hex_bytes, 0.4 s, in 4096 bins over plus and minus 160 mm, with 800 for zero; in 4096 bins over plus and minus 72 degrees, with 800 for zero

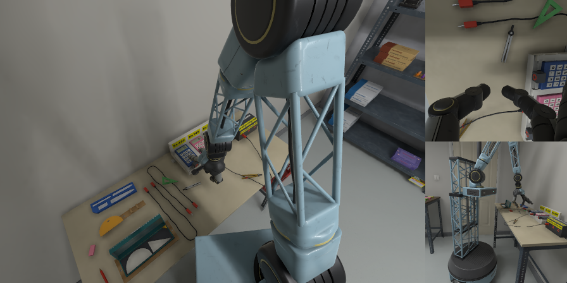R -12 772 460, -11 99 13, -58 -17 80, 19, tips 0 -22 176, 30 119 162, 0 20 178, -30 124 157. Base. Camera 1737, 0 76 65, 100 0 0

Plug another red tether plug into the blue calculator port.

90B7A17F683F7A9A2ADF38008008008007E4817800800800800800800800800800
